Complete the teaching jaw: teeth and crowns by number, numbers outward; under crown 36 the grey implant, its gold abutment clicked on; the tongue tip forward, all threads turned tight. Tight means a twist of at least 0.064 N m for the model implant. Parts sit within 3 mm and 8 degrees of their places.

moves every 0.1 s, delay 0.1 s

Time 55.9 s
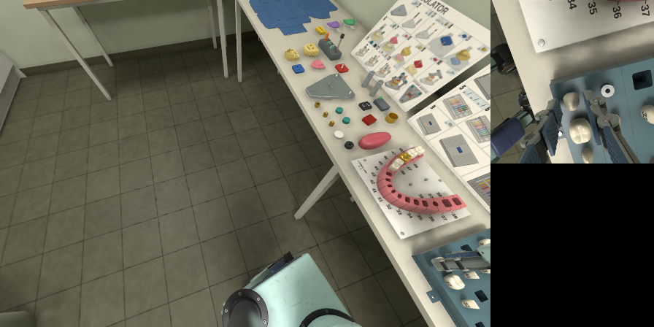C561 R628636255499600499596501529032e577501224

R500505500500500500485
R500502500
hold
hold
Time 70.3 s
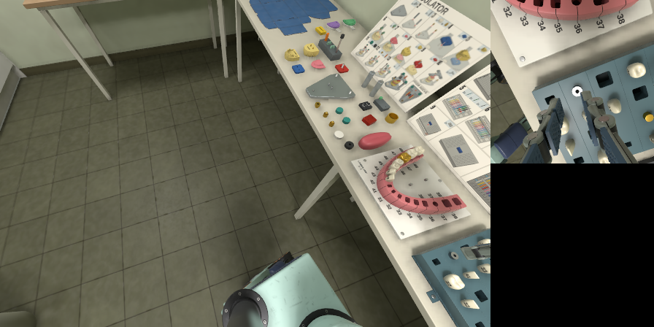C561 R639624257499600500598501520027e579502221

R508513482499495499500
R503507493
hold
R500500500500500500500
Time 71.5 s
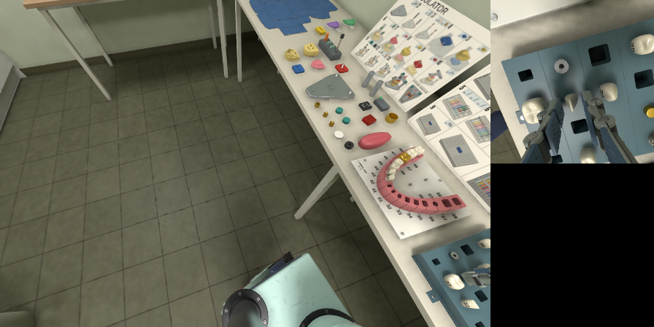C561 R643637248499600499596501528027e588506219

hold
R500500500500500500500
hold
hold
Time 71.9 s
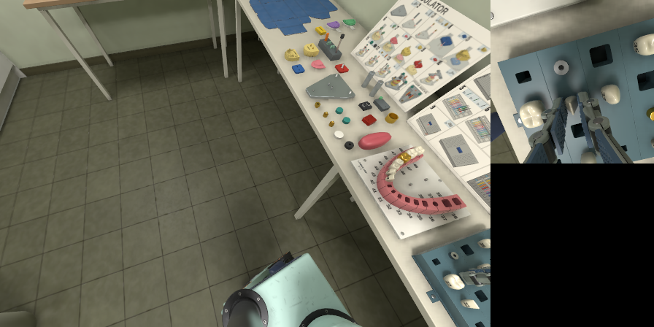C561 R643639248500600499596500528017e588506219

hold
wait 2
R500491500
R500480500
R500468500
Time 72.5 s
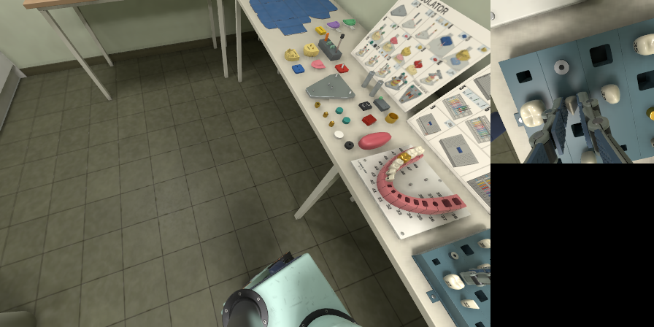C561 R643638248500600499596500528017e587506219

R499461502
R496462508
R491468518500502501500
R483479535500504501500
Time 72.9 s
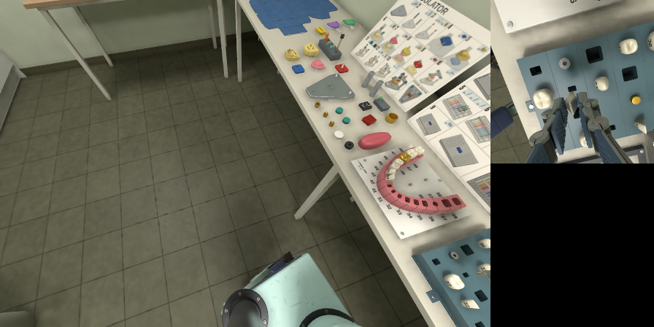C561 R643622249500600500596500528017e578501219

R476488551500505500500
R471496559500506500500
R470499561500506500500
R471502560501506500500
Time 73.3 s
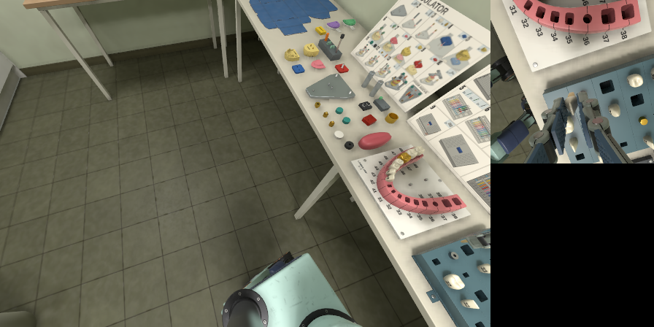C561 R633616269500600499598500521017e573500224

R471503560501507500500
R471505559501507501500
R472507556501506501500
R480510541501504500500
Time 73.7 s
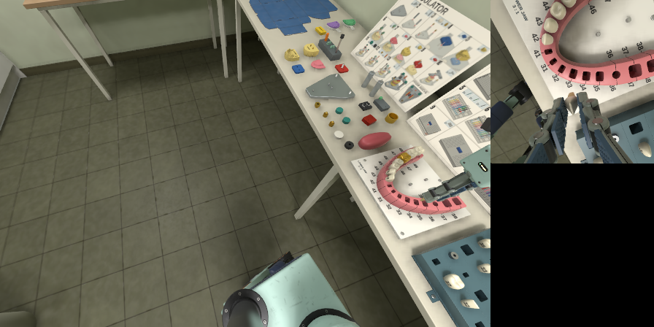C561 R621617294500600499599500512017e576503234

R488510525501503500500
R495507511
hold
R500500500
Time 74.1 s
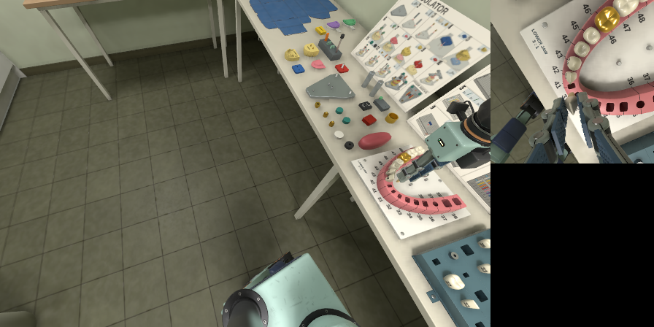C561 R614621307500600499600500507017e579506241

hold
R500501500
R500511500
R500521500
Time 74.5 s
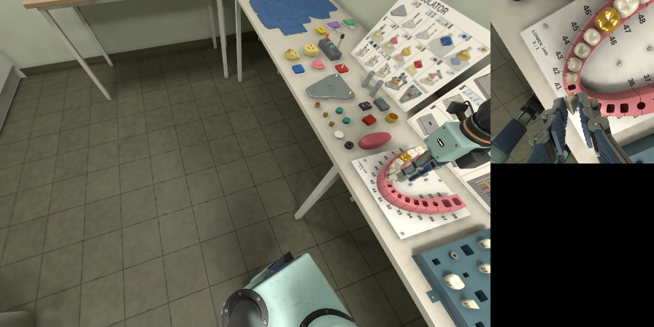C561 R614621307500600500600500507017e579506241

R500526500
R500525499
R500520500e510507505
R500514500e508505503
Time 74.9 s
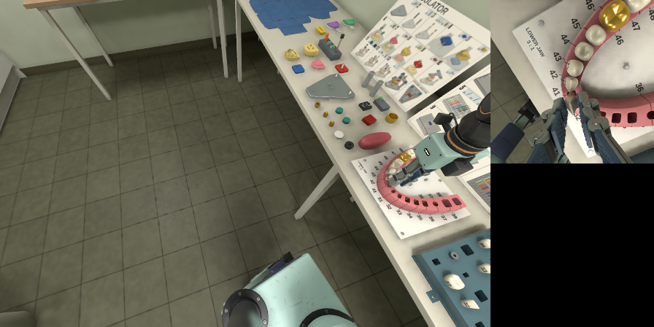C561 R614631307499600499600501507017e583509244

R500509500
R500506500
hold
hold
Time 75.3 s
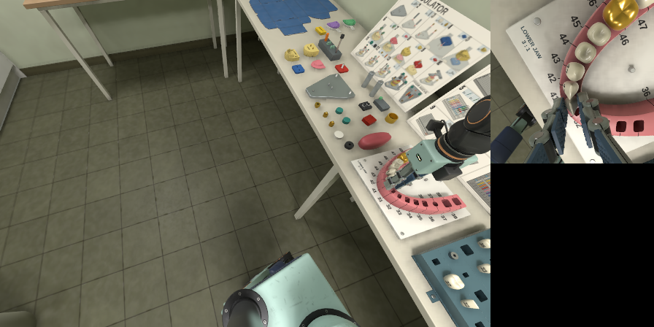C561 R614636307500600500600500507017e586511245

hold
R500500500500500500510
hold
hold
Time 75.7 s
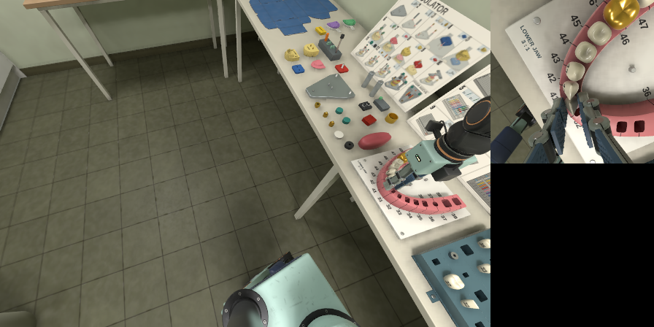C561 R614636307500600500600500507022e586511245

hold
R500496500
R500490500
R500481500
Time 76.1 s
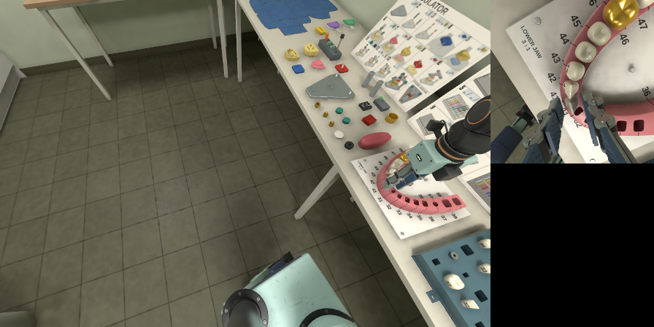C561 R614635307500600500600500507027e585510245

R500474500
R503474496
R509481490500499500500
R519489478500497500500
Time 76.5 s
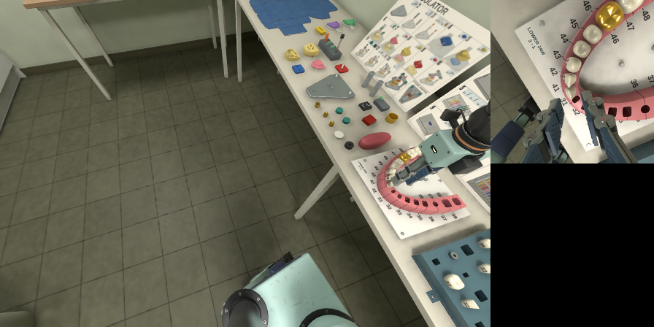C561 R615625306500600500600500507027e582507241

R530495463500495500500
R538498452500494500500
R541499448499494500500
R542500447499494500500
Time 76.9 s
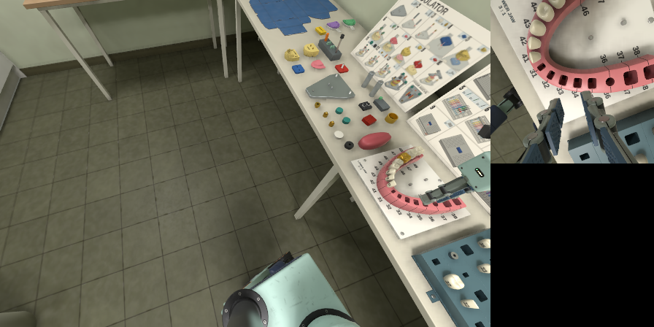C561 R629623289500600500599500515027e582505233

R543500447500494500500
R542500447500494500500
R542500447499494500500
R543501447499494499500
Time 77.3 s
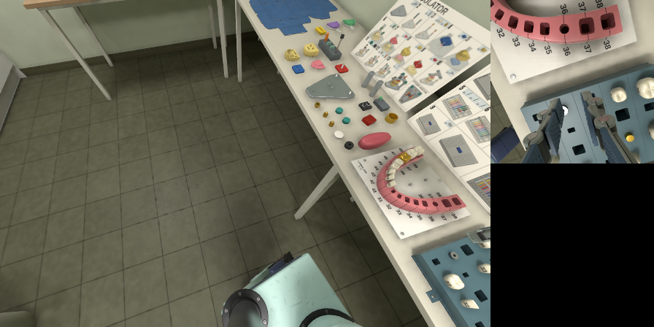C561 R647623266499600500597501523027e586505224

R543502447500496499500
R541505449500498500500
R541508450
R534512458499500499500
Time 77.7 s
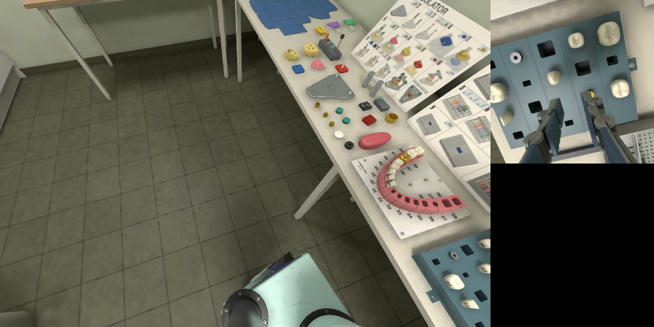C561 R665624244499600500596501529027e594510216

R523514470
R512512485
R505506495
hold
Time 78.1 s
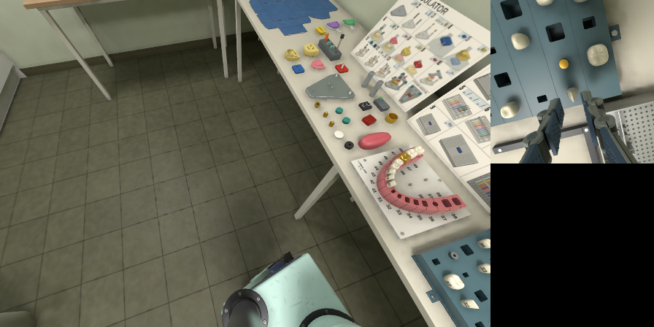C561 R674629233499600500596501529027e601515211

hold
hold
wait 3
R500500501
hold
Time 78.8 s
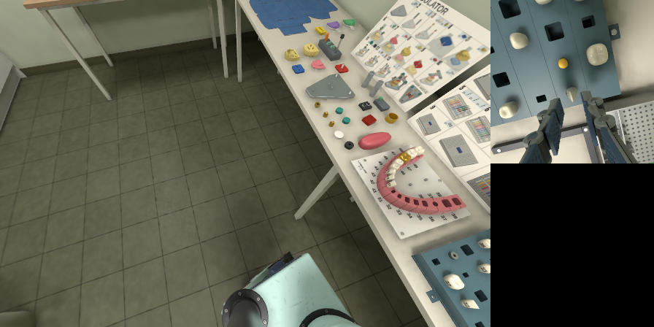C561 R674629233500600499596500528027e601515211

hold
hold
R500511500
R500522500
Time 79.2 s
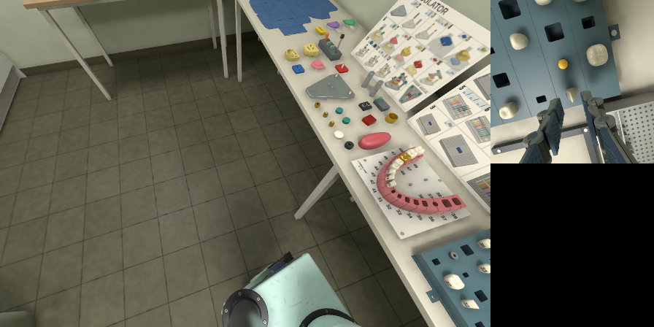C561 R674629233500600499596500528027e601515211

R500523500
R500516500
R500509500
R500505500500500500485
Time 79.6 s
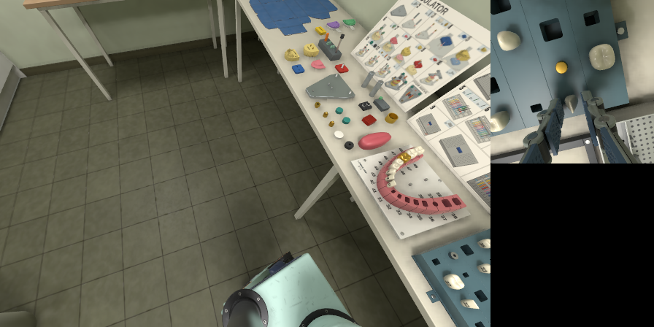C561 R674638233500600499596500528027e605518212

hold
R500501499
hold
hold
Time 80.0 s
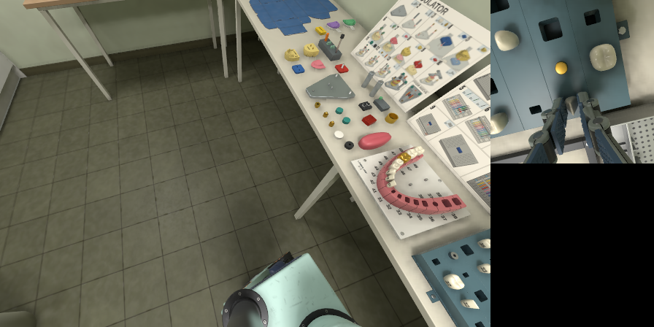C561 R674639233500600499596500529017e605519212

R500500500
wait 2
R500491500
R500480500
R500468500
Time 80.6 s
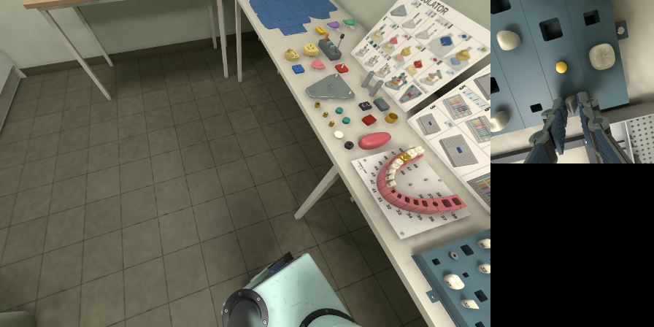C561 R674636233500600499596500528017e605518212

R499461501
R494461507
R487468515
R476479529
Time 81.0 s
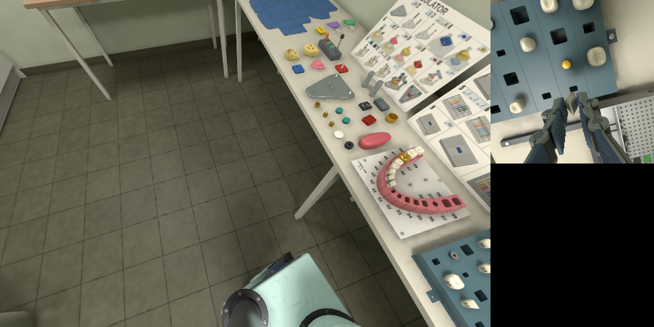C561 R672621235500600499596500528017e598512212

R466489541
R461495548500499500500e481489513
R460499549500498501500
R459500550500496501500
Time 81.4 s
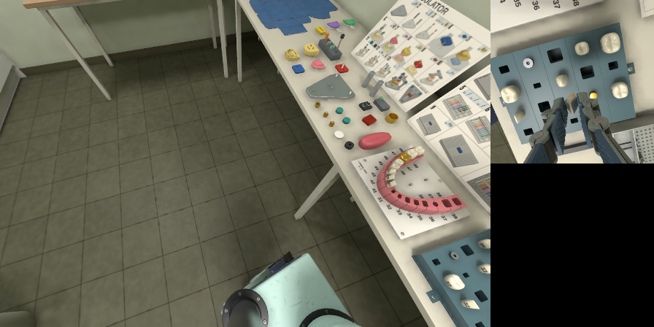C561 R658616252501600499596500529017e589506217

R458500551501494501500
R458500550501494500500
R459500549501494500500
R459501550500493501500
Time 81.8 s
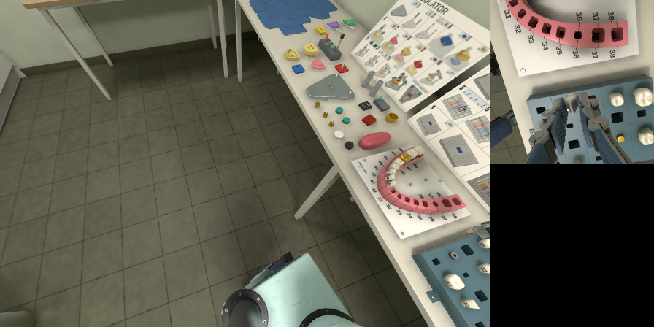C561 R640616274501600499593500537017e582503223

R459502550500493501500
R460505549501494501500
R463507545501495500500
R472510534501496500500
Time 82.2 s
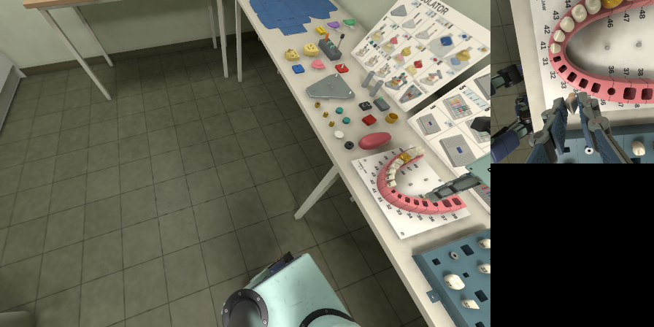C561 R622617295500600499589500545017e580504231

R482511521501497500500
R493507509
hold
hold
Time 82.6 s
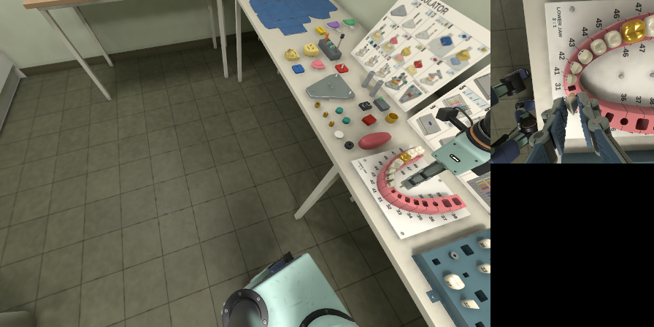C561 R616621303500600500587500549017e581505236

hold
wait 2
R501500499
hold
hold
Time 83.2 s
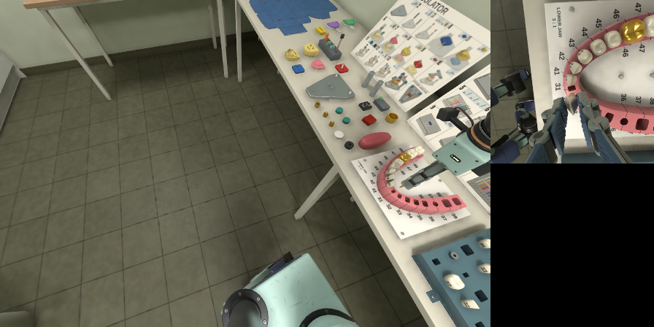C561 R616621303500600500587500549017e581505236

hold
R500511500
R499522500
R500527501
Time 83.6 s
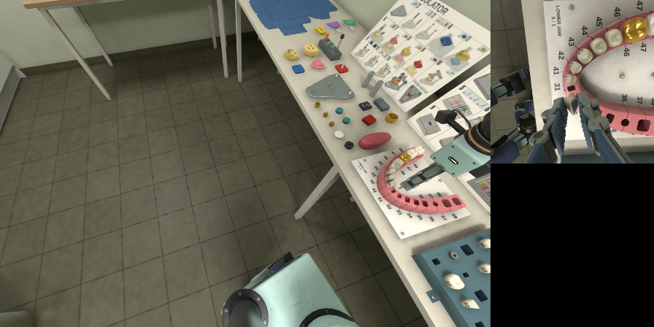C561 R616624303500600500587500549017e582506237

R500525501
R500520500
R500514499
R499509500
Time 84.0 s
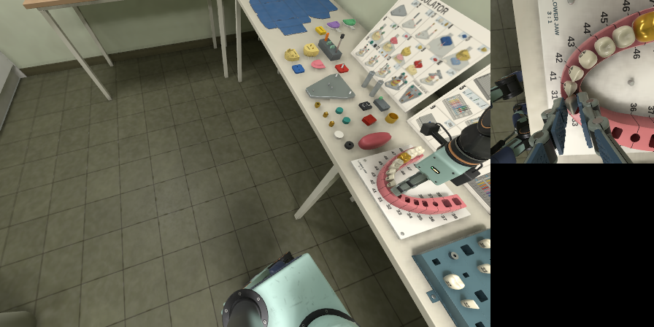C561 R616634303500600500587500549017e586509240

R499506500
hold
hold
R501501500500500500510
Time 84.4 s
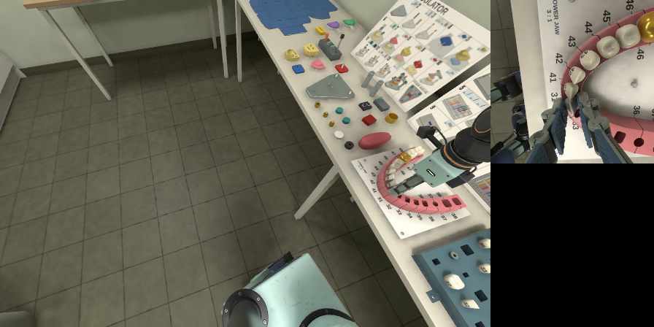C561 R616636303500600500587500549017e587510241

R501501500500500500507
hold
hold
R500498501
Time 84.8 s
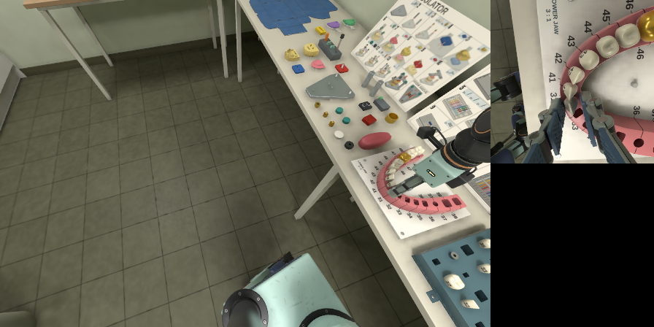C561 R616636303500600500587500549024e587510241

R500493501
R499486500
R499477499
R500473498499500500505
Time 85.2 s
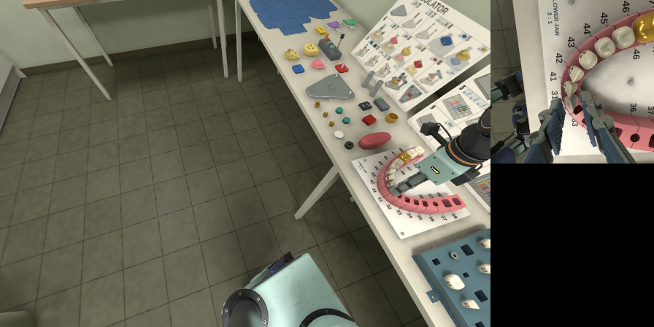C561 R616632303500600500587500549024e586509240

R503477492
R505486483500501501500
R509492467500503501500
R513496452500505500500
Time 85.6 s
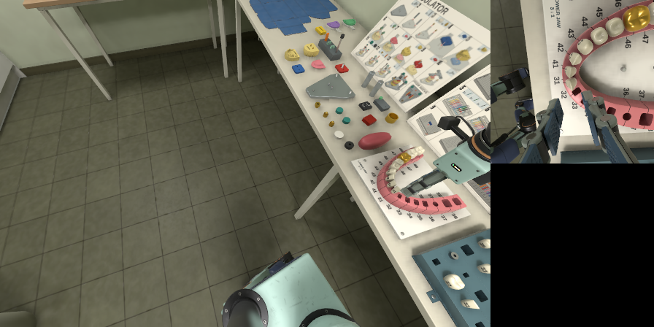C561 R617623298500600500588500548029e581505235

R515498444500505500500
R516500441499505500500
R516500441499505500500
R516500442499505500500
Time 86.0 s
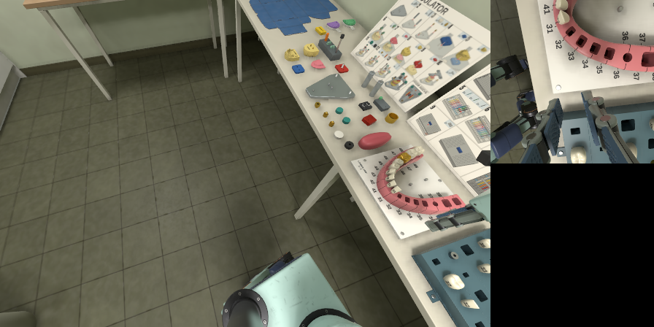C561 R624623273500600500591500541029e574501225

R516501442499505500500
R516503442499506500500
R515507443499506500500
R514510447499505500500
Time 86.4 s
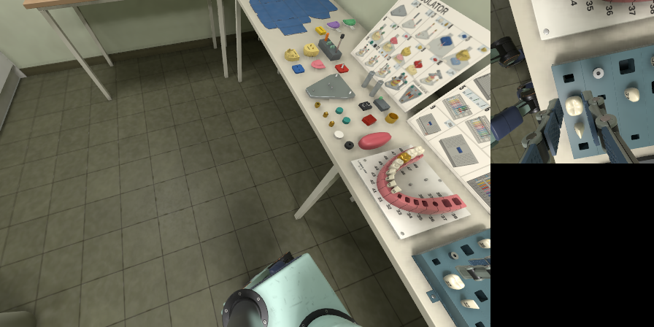C561 R631623248500600500594500533029e569498218

R511513461499503500500
R507514475499502500500
R503509489
hold
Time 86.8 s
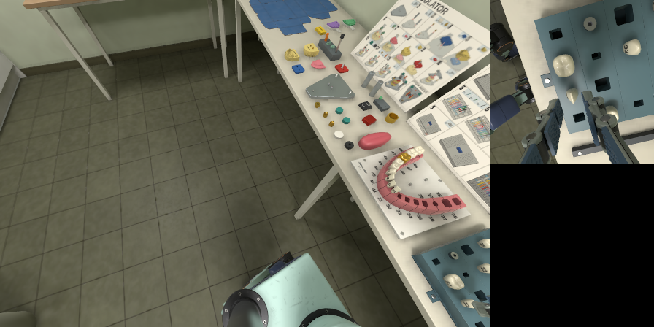C561 R635629233499600500596501529029e572499215

hold
hold
hold
R500500500
R500506500
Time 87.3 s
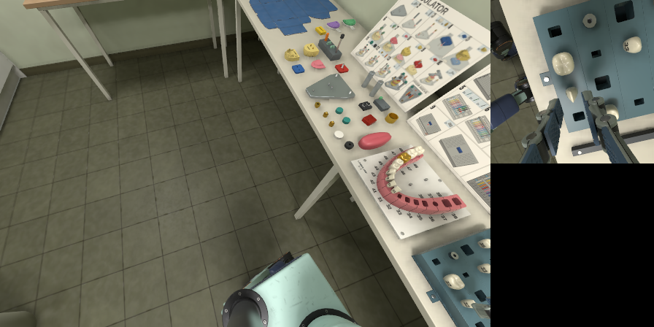C561 R635629233500600499596501529029e573500214

R500517500
R500522500
R500519500
R500513500
